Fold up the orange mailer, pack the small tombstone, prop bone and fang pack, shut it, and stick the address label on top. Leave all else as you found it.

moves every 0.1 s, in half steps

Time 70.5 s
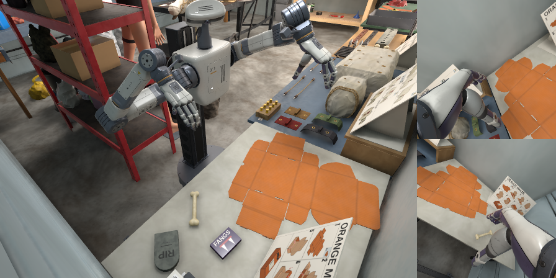C540 R474621425500600500577500436096t515488623i521606624m504606625r487607622l472604602e397631443 L587599441500600500423500564096t515512623i521394624m504394625r487393622l472396602e582586531

hold
R500496500 L500496500
R500486500e500486500 L500486500e500486500
R500472500e500472500 L500472500e500472500
R500460500e500460500 L500458500e500460500
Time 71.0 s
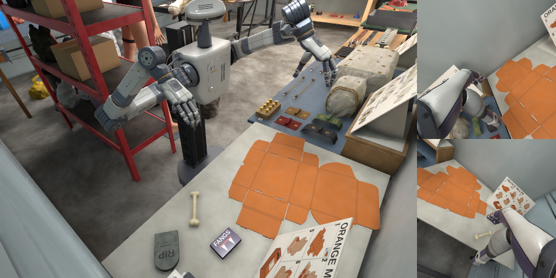C540 R474618425500600500577500436096t515488623i521606624m504606625r487607622l472604602e398628443 L587596441500600500423500564096t515512623i521394624m504394625r487393622l472396602e582584531

R500450502e504452497 L500450502e496454499
R500448500e505452495 L500448500e496452499
R500450500e504452497 L500450500e496452499
R500456500e500456500 L500456498e500456500
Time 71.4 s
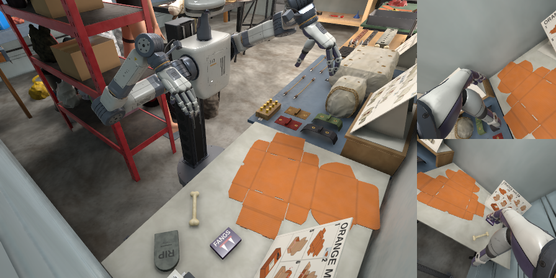C540 R474608425500600500577500436096t515488623i521606624m504606625r487607622l472604602e398619442 L587586441500600500423500564096t515512623i521394624m504394625r487393622l472396602e581574531

R500458500e498456502 L500458500e502456500
R500452500e500454500 L500454500e500454500
R500456500e500456500 L500456500e500456500
R500458500e500458500 L500456500e500456500
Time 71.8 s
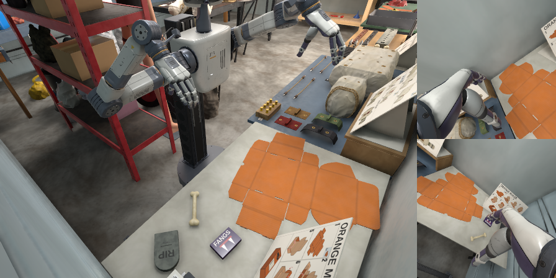C540 R474599425500600500577500436096t515488623i521606624m504606625r487607622l472604602e398610442 L587577441500600500423500564096t515512623i521394624m504394625r487393622l472396602e581565531

R500456500e500456500 L500456500e500456500
R500458500e500456500 L500458500e502458502
R500458500e500456500 L500458500e502456500
R500456500e498456500 L500456500e502454500
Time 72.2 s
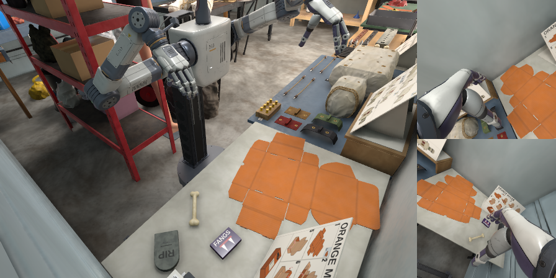C540 R474590425500600500577500436096t515488623i521606624m504606625r487607622l472604602e398601442 L587568441500600500423500564096t515512623i521394624m504394625r487393622l472396602e581557531

R500456500e496454503 L500456500e502454502
R500468500e493462508 L500468500e507462503
R500484500e495478505 L500484500e506478501
hold
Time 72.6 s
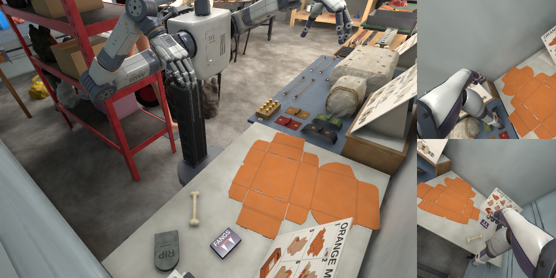C540 R474584425500600500577500436096t515488623i521606624m504606625r487607622l472604602e397594443 L587562442500600500423500564096t515512623i521394624m504394625r487393622l472396602e582549531

hold
hold
hold
hold
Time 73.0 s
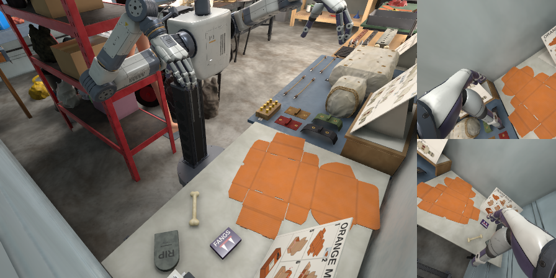C540 R474584425500600500577500436096t515488623i521606624m504606625r487607622l472604602e397594443 L587562441500600500423500564096t515512623i521394624m504394625r487393622l472396602e582549531

B500499500
R500498500 B500492500
B500480500
B500466500
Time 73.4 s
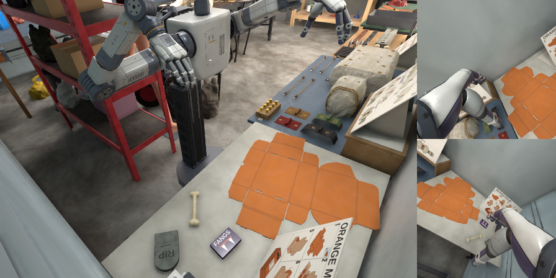C540 R473583424500600499577500436096t515488623i521606624m504606625r487607622l472604602e395594440 L586562440500600500423500564096t515512623i521394624m504394625r487393622l472396602e580549529

B500454500
B500444500
B500438500
B500435500
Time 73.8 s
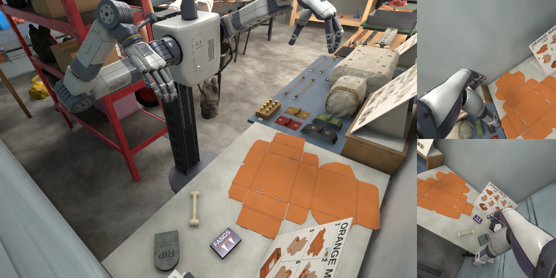C540 R458584406500600500577500436096t515488623i521606624m504606625r487607622l472604602e381594423 L571562422500600500423500564096t515512623i521394624m504394625r487393622l472396602e566549512

B500435500
B500437500
B500444500
B500454500
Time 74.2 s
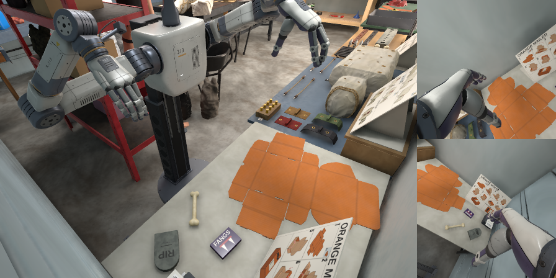C540 R443584388500600500577500436096t515488623i521606624m504606625r487607622l472604602e365594403 L556562404500600500423500564096t515512623i521394624m504394625r487393622l472396602e550549492

B500464500
B500476501
hold
hold
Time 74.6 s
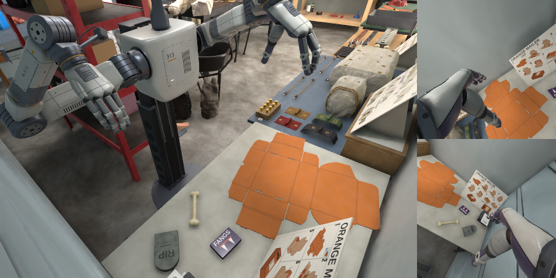C540 R434584376500600500577500436096t515488623i521606624m504606625r487607622l472604602e358594395 L547562393500600500423500564096t515512623i521394624m504394625r487393622l472396602e543549484

hold
hold
hold
L495500495
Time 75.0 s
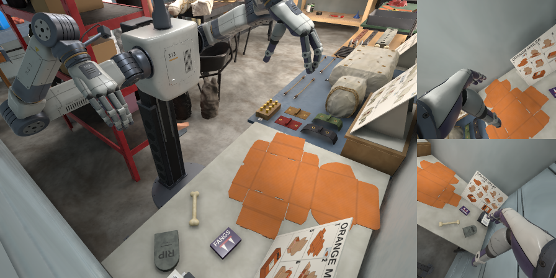C540 R435583378500600500577500436096t515488623i521606624m504606625r487607622l472604602e358594395 L548562395500600500423500564096t515512623i521394624m504394625r487393622l472396602e543549484

hold
hold
hold
hold
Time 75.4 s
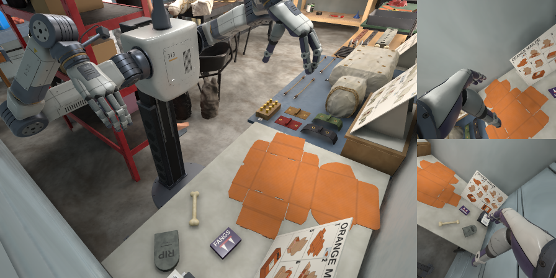C540 R435584378500600500577500436096t515488623i521606624m504606625r487607622l472604602e358594395 L548562394500600500423500564096t515512623i521394624m504394625r487393622l472396602e543549484

hold
Lm500501500
Li498500500m500515500r500508501l500501501
Li496500500m500547485r500538496l502520507
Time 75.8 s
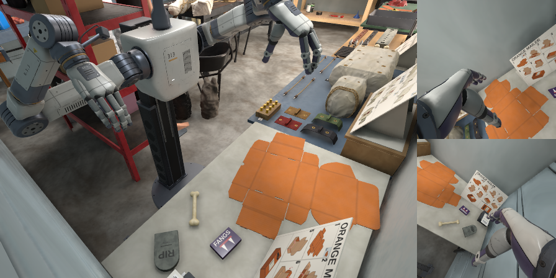C540 R435584378500600500577500436096t515488623i521606624m504606625r487607622l472604602e358594395 L547562394500600500423500564096t515512623i521394624m504398625r488395622l472396602e543549484

Li495500500m501555465r502563471l505552498
Lm502540454r502552450l507562471
Li498500500m502516465r502525452l505540452
Lr501504474l502512464
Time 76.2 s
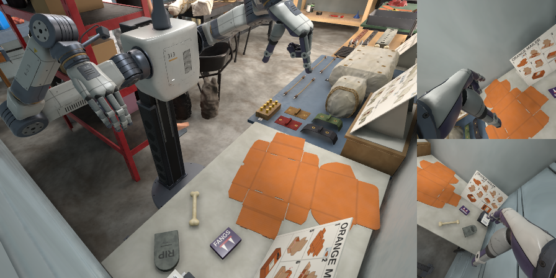C540 R435584378500600500577500436096t515488623i521606624m504606625r487607622l472604602e358594395 L548562394500600500423500564072t515512623i516396624m506455580r490460575l479462577e543549484

Ll500499483
hold
Rm500499500 Lr500500499
Ri498500500m500485500r500492501l500499501 Ll500500499
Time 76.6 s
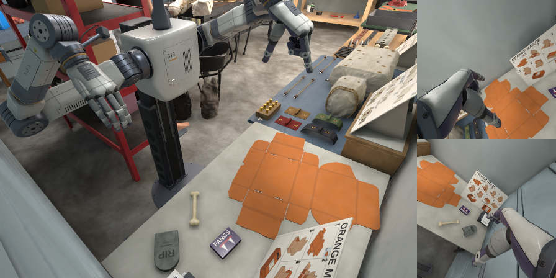C540 R435584378500600500577500436096t515488623i521606624m504606625r487607622l472604602e358594395 L548562394500600500423500564072t515512623i515394624m506456575r490460567l478461560e543549484

Ri496500500m500453485r500462496l502480507
Ri495500500m501445465r502438471l505448498
Rm502460454r502448450l507438471
Ri498500500m502484465r503475452l505460452
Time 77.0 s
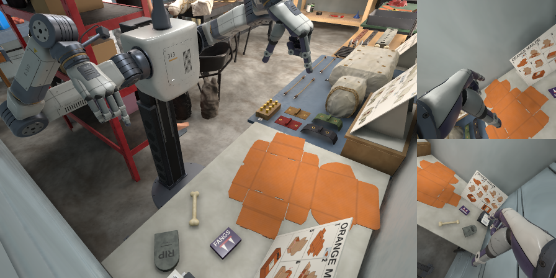C540 R435584378500600500577500436073t515488623i516604624m505548591r489544593l477551599e358594395 L548562394500600500423500564072t515512623i515394624m506456575r490460566l478461560e543549484

hold
Rl500501483
Rl501500498
Rr500500499l501500498
R500502498
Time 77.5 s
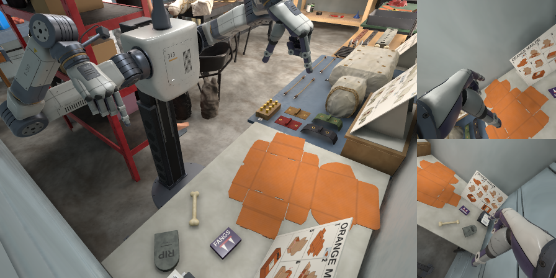C540 R435584378500600500577500436072t515488623i515606624m506544575r490540567l479538561e358594395 L548562394500600500423500564072t515512623i515394624m506456575r490460566l478461560e543549484

R501504496502502498500
R500508492501504496500
R501510487503506495500
R501514484503506493500e497516507
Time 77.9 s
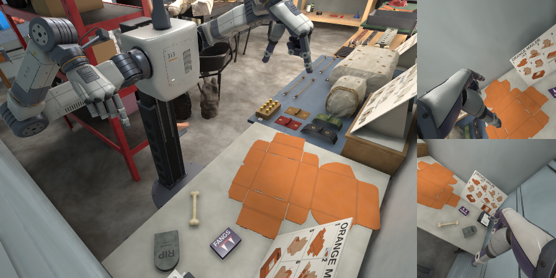C540 R435585376502600501576499435072t515488623i515606624m506544575r490540566l479539560e357595396 L548562394500600500423500564072t515512623i515394624m506456575r490460566l478461560e543549484

R502520479505508493500e497522507
R501524477504510491500e498528509
R505528474504510491500e498530509
R504532473506512489500e495536513
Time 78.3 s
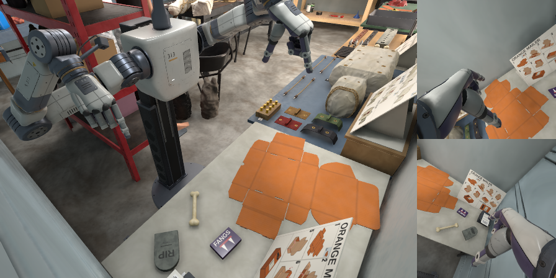C540 R436589372508600504571497430072t515488623i515606624m506544575r490540566l479539560e357600398 L548562394500600500423500564072t515512623i515394624m506456575r490460566l478461560e543549484

R506540470506512489500e500536512
R508546468506514489500e499544515
R510552467506512491500e504546511
R512560469509514492500e506548511
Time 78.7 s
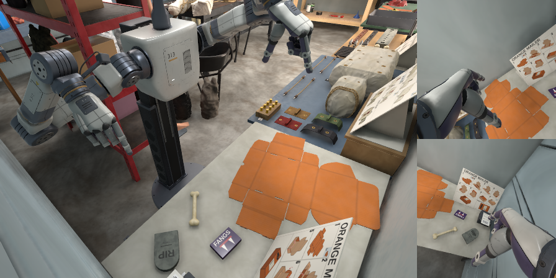C540 R438598366516598508565495424072t515488623i515606624m506544575r490540566l479539560e357608400 L548562394500600500423500564072t515512623i515394624m506456575r490460566l478461560e543549484

R516568470509514492500e511552512
R521574473509512494500e515554511
R526580476509510494500e520556510
R535584480509510496500e524558507
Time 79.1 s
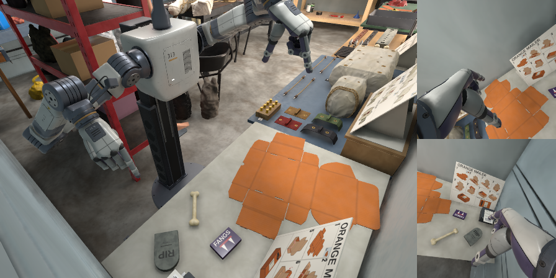C540 R442613361521597513558498419072t515488623i515606624m506544575r490540566l479539560e360618402 L548562394500600500423500564072t515512623i515394624m506456575r490460566l478461560e543549484

R542586487509508496500e530558506
R552588495507506496500e536558505
R560588504505502497500e540560506
R572584512505500497500e546558503
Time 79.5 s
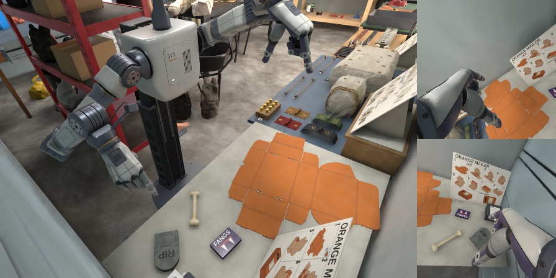C540 R452630359524596518555502416072t515488623i515606624m506544575r490540566l479539560e366630403 L548562394500600500423500564072t515512623i515394624m506456575r490460566l478461560e543549484

R582582520505496497500e551556502
R589576526504494497500e557554500
R598572537502492498500e561552499
R604564546500490498500e565548499
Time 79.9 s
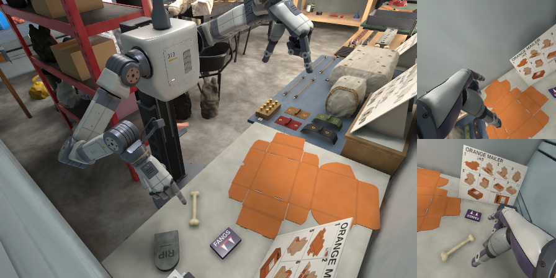C540 R470646365524595522558504418072t515488623i515606624m506544575r490540566l479539560e378641403 L548562394500600500423500564072t515512623i515394624m506456575r490460566l478461560e543549484

R606558556498488498500e567544498
R603550562494486499500e567540498
R603544571492482500500e569536498
R601536575489482498500e569530498
